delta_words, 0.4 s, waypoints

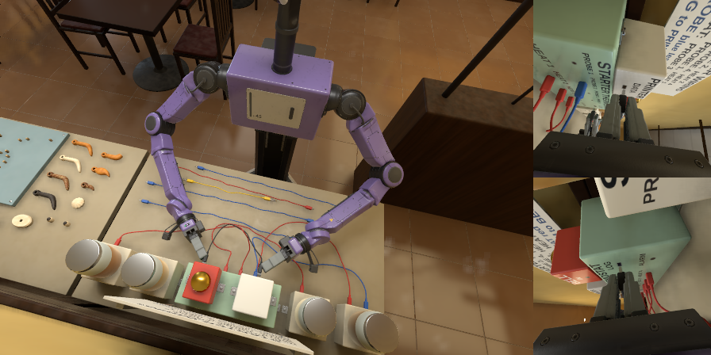R -177 894 169, 53 0 -85, -1 100 0, 12. L 41 823 120, -85 0 -53, 0 -100 0, 12. Base. Camera 993, 5 88 47, 100 -5 0

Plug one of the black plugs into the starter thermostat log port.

R left 2 up 2 near 13 close 12 L left 4 up 1 near 14 close 12
